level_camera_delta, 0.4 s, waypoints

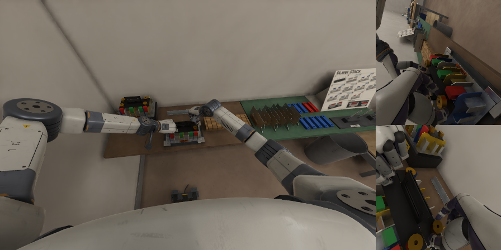R 38 640 513, -1 100 2, -66 -2 75, 17, tips 13 25 124, 15 69 126, 6 44 69, -10 40 61, -21 40 55. L -103 641 441, 1 84 54, -100 2 -2, 14, tips 15 -26 124, 16 -67 125, 6 -44 68, -10 -40 60, -22 -40 55. Base. Head -7 53. Camera 745, 0 80 60, 100 0 0

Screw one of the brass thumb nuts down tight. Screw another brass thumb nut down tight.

R502500503500415500493t501505500i500496500m500500506r500500505l500499505 L501500501501414500501t500501501i499502501m500500507r500500506l501501505 B500500500
